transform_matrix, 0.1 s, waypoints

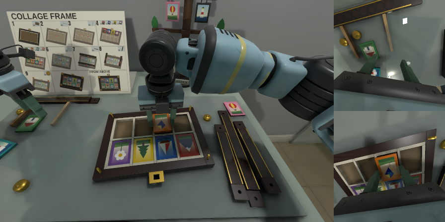R 527 -25 57, 1 0 -100, 1 -100 0, 54. L 584 352 94, -1 -1 -100, -52 -85 1, 65. Base. Camera 252 -9 371, 71 -8 -70, -11 -99 0
right matrix: 1.000 0.011 0.006 0.527 0.011 -1.000 0.005 -0.025 0.006 -0.005 -1.000 0.057; gripper: 0.054
left matrix: 0.852 -0.523 -0.007 0.584 -0.523 -0.852 -0.006 0.352 -0.003 0.008 -1.000 0.094; gripper: 0.065
base: 0.000 0.000 0.000

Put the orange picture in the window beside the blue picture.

right matrix: 1.000 0.009 0.006 0.528 0.009 -1.000 0.004 -0.025 0.006 -0.004 -1.000 0.057; gripper: 0.050
left matrix: 0.994 -0.106 -0.005 0.607 -0.106 -0.994 -0.004 0.416 -0.005 0.005 -1.000 0.082
